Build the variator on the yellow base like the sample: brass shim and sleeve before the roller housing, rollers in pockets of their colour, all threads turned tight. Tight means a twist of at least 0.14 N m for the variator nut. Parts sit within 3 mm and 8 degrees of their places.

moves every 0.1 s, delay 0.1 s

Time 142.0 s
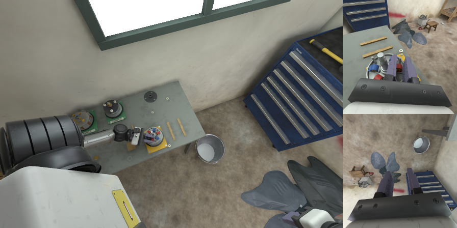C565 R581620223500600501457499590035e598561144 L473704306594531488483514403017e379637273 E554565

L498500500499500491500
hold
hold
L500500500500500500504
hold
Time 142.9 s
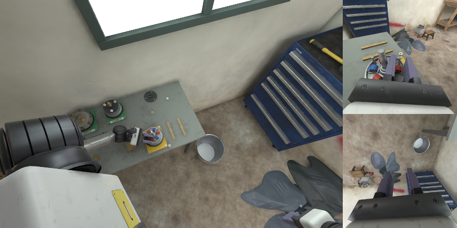C565 R581620223500600501457499590035e598561144 L473704306597521487484514402021e383641269 E554565

hold
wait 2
L500492500501500504500
L499484499501500508500
L498478499501500509500
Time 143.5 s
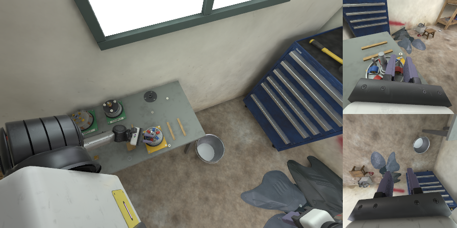C565 R581620223500600501457500590035e598561144 L473701305596525487484514402021e381640270 E554565

L498476499501500508500
L499476501502501506500
L499477505502501506517
L499479516503502510500e485469549
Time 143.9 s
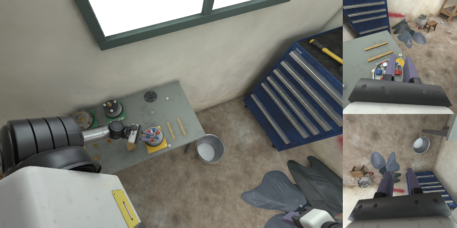C565 R581620223500600501457499590035e598561144 L472691306592536488481514403021e372630276 E554565

L498481528505504514500e490458574
L497482537506505516500e500450586
L497484538505504516500e511444585
L498486538505504516500e523440581
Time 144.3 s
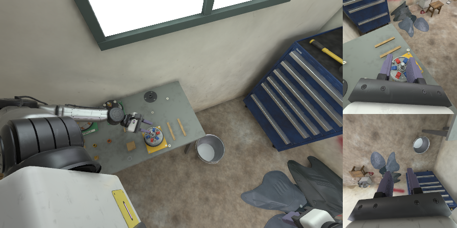C565 R581620223500600501457499590035e598561144 L471683318582556486473517405038e368612305 E554565

L498487540506504516500e535439575
L497489541506504516500e540443563
L496491541505504517500e534454543
L495494542506504517500
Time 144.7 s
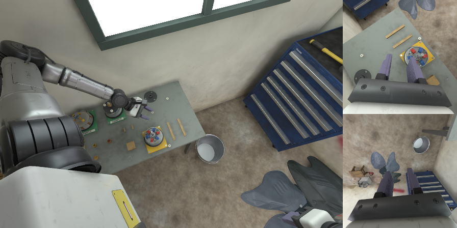C565 R581620223500600501457499590035e598561144 L470678335565575487462517409038e382587337 E554565

L495496542506504517500
L495498541506504517500
L495500542506504517500
L495505542506504517500
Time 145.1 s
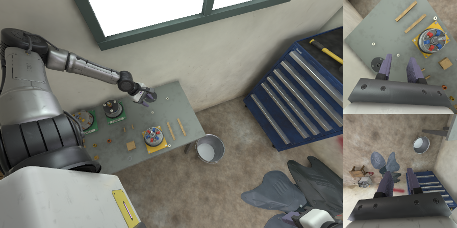C565 R581620223500600501457499590035e598561144 L468676354543590492453515413038e388581343 E554565

L496509541506504517500
L496514540506504517500
L496519539506504517500
L496528538506504516500
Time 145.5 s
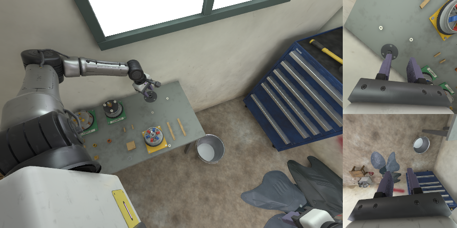C565 R581620223500600501457499590035e598561144 L466681372518598498444509417038e391596341 E554565

L497537534505504515500
L497545527504504513500
L498548520504503510500
L498546512503502507500
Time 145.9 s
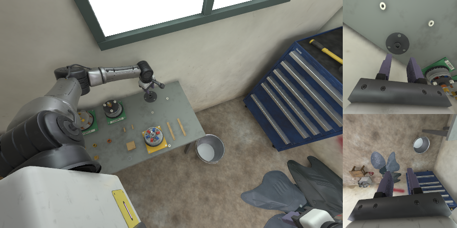C565 R581620223500600501457500590035e598561144 L465697386498600504439502421038e405614340 E554565

L499542506503502505500
L500534503502501503500
L500524500
L499512500
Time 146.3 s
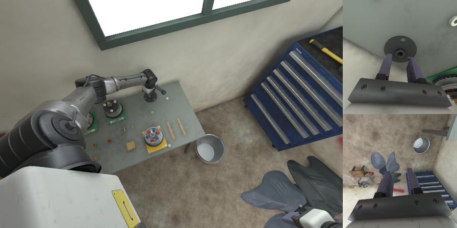C565 R581620223500600501457500590035e598561144 L465714389491599507437500422038e418625337 E554565

hold
hold
hold
L500506499500500501500
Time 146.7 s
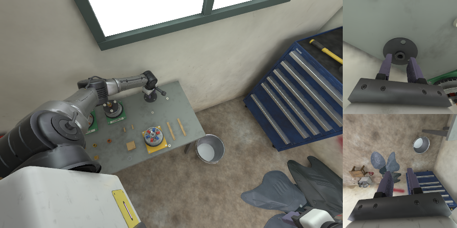C565 R581620223500600501457499590035e598561144 L464715389491599507437500422038e420627336 E554565

L500512499
L500515499
L500515500
L500511500
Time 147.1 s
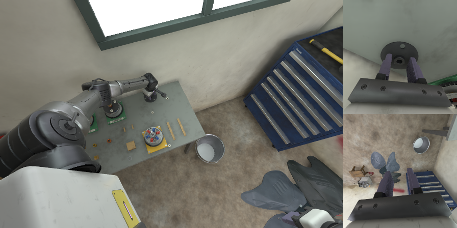C565 R581620223500600501457499590035e598561144 L464720389490599507437499422038e423629335 E554565

L501507500
L500504500
hold
hold
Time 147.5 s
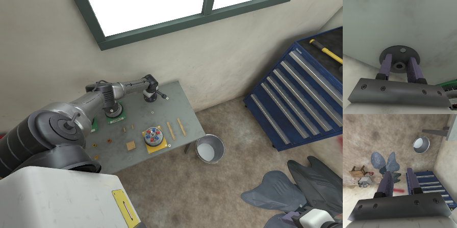C565 R581620223500600501457499590035e598561144 L464723389490599507437500422038e426631334 E554565

L500500500500500500483
hold
hold
hold
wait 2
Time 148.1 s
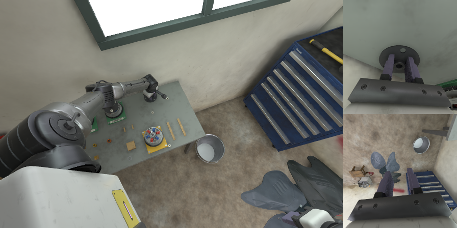C565 R581620223500600501457499590035e598561144 L464723389490599507437500422028e426631334 E554565

hold
L500500500501500500493
hold
L500500500500500500500
hold
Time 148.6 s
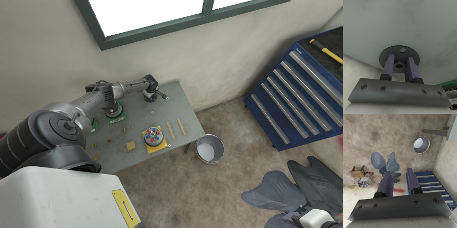C565 R581620223500600501457499590035e598561144 L464723389490599508437500422028e426631334 E554565

hold
L500487498500501500500
L501474494500502500500
L501463485500504500500e464477508
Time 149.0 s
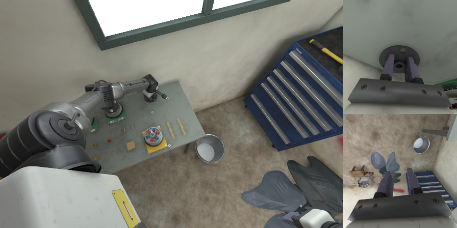C565 R581620223500600501457500590035e598561144 L465721388490599508437500423028e424630334 E554565

L503457473500506500500
L504459462500507500500
L505465456500508500500
L506471453500509500500
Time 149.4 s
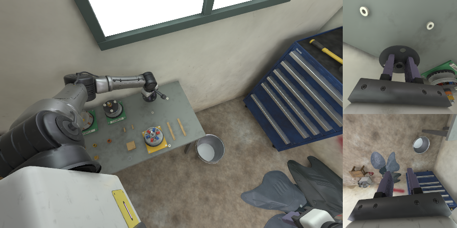C565 R581620223500600501457499590035e598561144 L466704377491599509431500428028e408619337 E554565

L507474451499509500500
L507477449499508500500
L507480448500508500500
L507483447500509501500
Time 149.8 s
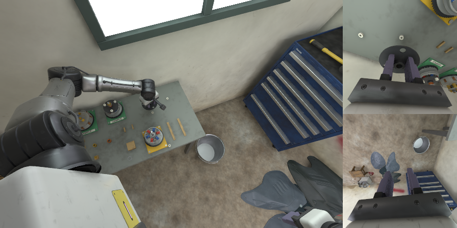C565 R581620223500600501457499590035e598561144 L468693356492599510422500437028e399612338 E554565

L507486447500510501500e498502498
L507490446500510500500
L507493446500509500500
L506500448499509500500
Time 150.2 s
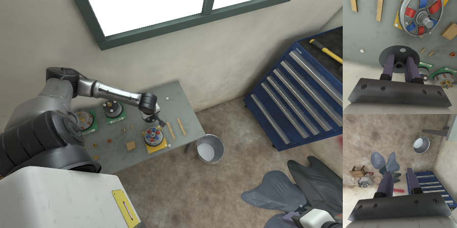C565 R581620223500600501457499590035e598561144 L471687333493599512414500450028e398613336 E554565

L506507454499509500500
L504511470500507500500
L502512486
L501508496500501500500
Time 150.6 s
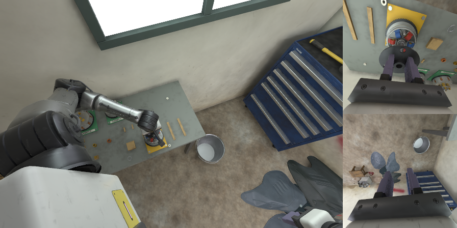C565 R581620223500600501457500590035e598560144 L473689313495599512408500461028e399622330 E554565

hold
hold
hold
L499502501
L498505501
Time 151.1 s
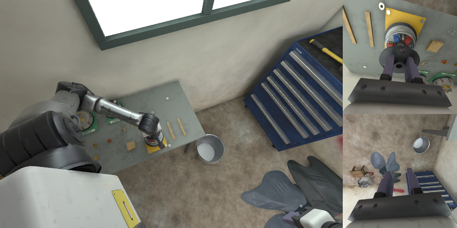C565 R581620223500600501457499590035e598561144 L473691312495599512408500462028e400624329 E554565

L499510500
L500513499500501500500
L500514499
L500514500
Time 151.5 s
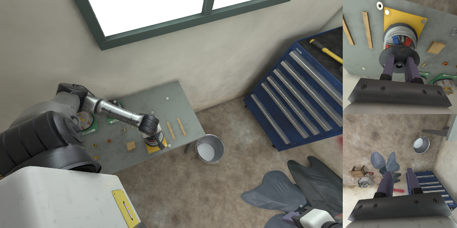C565 R581620223500600501457499590035e598560144 L473695312495599512407500462028e400625328 E554565

L500515501
L500516500e504504498
L500514500
L500509501
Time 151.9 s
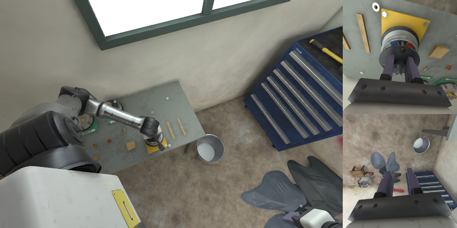C565 R581620223500600501457499590035e598560144 L473702312495599512407500462028e401628326 E554565

L500504500
L500501500
hold
hold
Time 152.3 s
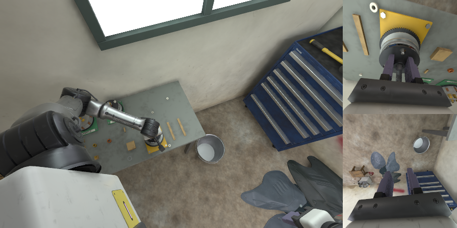C565 R581620223500600501457499590035e598561144 L473705312495599512407500462028e402629325 E554565

L500500500500500500510
L500500500500500500506
hold
hold
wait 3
